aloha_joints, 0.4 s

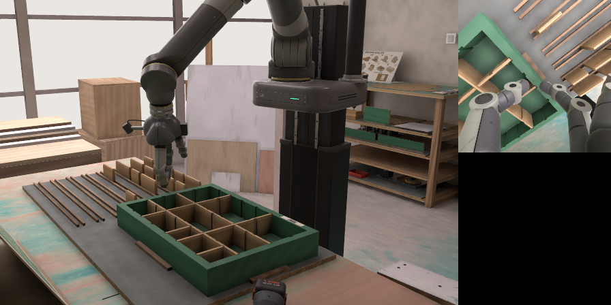R joints -31 52 -43 107 26 52 95, 551 -53 125, -11 -10 -99, -78 -61 15, 17, tips 0 -22 176, 30 122 160, 0 19 178, -30 124 157. Torso joints 867. Base. Camera 1335 906 502, -71 -66 -25, -68 73 0
[-0.547, 0.904, -0.756, 1.876, 0.455, 0.905, 1.656, 0.11, 0.000, -0.022, 0.176, 0.030, 0.122, 0.160, 0.000, 0.019, 0.178, -0.030, 0.124, 0.157, 0.867, 0.000, 0.000, 0.000]

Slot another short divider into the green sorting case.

[-0.372, 0.878, -0.813, 2.000, 0.563, 0.878, 1.660, 0.11, 0.000, -0.022, 0.175, 0.030, 0.126, 0.155, 0.000, 0.019, 0.178, -0.030, 0.124, 0.157, 0.867, 0.000, 0.000, 0.000]
